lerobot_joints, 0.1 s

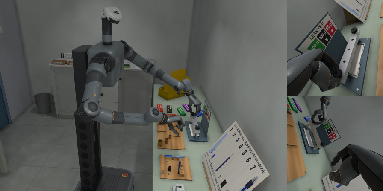R joints 0 62 -36 112 -7 -16 37, 556 -237 150, 53 -4 -85, 67 64 38, 8, tips 16 29 124, 25 63 125, 6 44 75, -13 40 67. L joints 40 39 -53 82 48 -45 12, 661 126 95, 1 0 -100, -83 56 -1, 19, tips 13 -27 123, 25 -67 125, 6 -59 124, -14 -43 56. Torso joints 811. Base. Camera 488 -1420 897, -12 90 -41, 99 15 4
{"right_j1.pos": -0.3, "right_j2.pos": 62.0, "right_j3.pos": -36.0, "right_j4.pos": 111.8, "right_j5.pos": -7.2, "right_j6.pos": -15.9, "right_j7.pos": 37.3, "right_grip.pos": 8, "right_thumb_x.pos": 16.4, "right_thumb_y.pos": 29.1, "right_thumb_z.pos": 123.5, "right_index_x.pos": 25.0, "right_index_y.pos": 63.1, "right_index_z.pos": 125.0, "right_middle_x.pos": 5.6, "right_middle_y.pos": 43.8, "right_middle_z.pos": 75.1, "right_ring_x.pos": -13.1, "right_ring_y.pos": 40.2, "right_ring_z.pos": 67.3, "left_j1.pos": 40.0, "left_j2.pos": 39.0, "left_j3.pos": -53.0, "left_j4.pos": 82.1, "left_j5.pos": 48.0, "left_j6.pos": -44.7, "left_j7.pos": 12.4, "left_grip.pos": 20, "left_thumb_x.pos": 12.6, "left_thumb_y.pos": -27.0, "left_thumb_z.pos": 122.9, "left_index_x.pos": 25.3, "left_index_y.pos": -66.7, "left_index_z.pos": 125.2, "left_middle_x.pos": 5.6, "left_middle_y.pos": -59.3, "left_middle_z.pos": 123.8, "left_ring_x.pos": -13.5, "left_ring_y.pos": -42.6, "left_ring_z.pos": 56.1, "t1.pos": 811.3, "forward.pos": 0.0, "left.pos": 0.0, "turn_left.pos": 0.0}

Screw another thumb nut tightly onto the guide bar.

{"right_j1.pos": -0.5, "right_j2.pos": 62.0, "right_j3.pos": -35.8, "right_j4.pos": 111.9, "right_j5.pos": -7.2, "right_j6.pos": -15.7, "right_j7.pos": 37.3, "right_grip.pos": 8, "right_thumb_x.pos": 16.3, "right_thumb_y.pos": 29.3, "right_thumb_z.pos": 123.5, "right_index_x.pos": 24.9, "right_index_y.pos": 63.2, "right_index_z.pos": 125.0, "right_middle_x.pos": 5.6, "right_middle_y.pos": 43.7, "right_middle_z.pos": 75.1, "right_ring_x.pos": -13.1, "right_ring_y.pos": 40.2, "right_ring_z.pos": 66.7, "left_j1.pos": 40.0, "left_j2.pos": 38.9, "left_j3.pos": -53.1, "left_j4.pos": 82.5, "left_j5.pos": 47.7, "left_j6.pos": -45.1, "left_j7.pos": 12.9, "left_grip.pos": 25, "left_thumb_x.pos": 14.6, "left_thumb_y.pos": -24.0, "left_thumb_z.pos": 123.0, "left_index_x.pos": 25.3, "left_index_y.pos": -68.7, "left_index_z.pos": 125.2, "left_middle_x.pos": 5.6, "left_middle_y.pos": -62.2, "left_middle_z.pos": 123.8, "left_ring_x.pos": -13.4, "left_ring_y.pos": -42.6, "left_ring_z.pos": 56.0, "t1.pos": 811.4, "forward.pos": -0.1, "left.pos": 0.0, "turn_left.pos": 0.0}
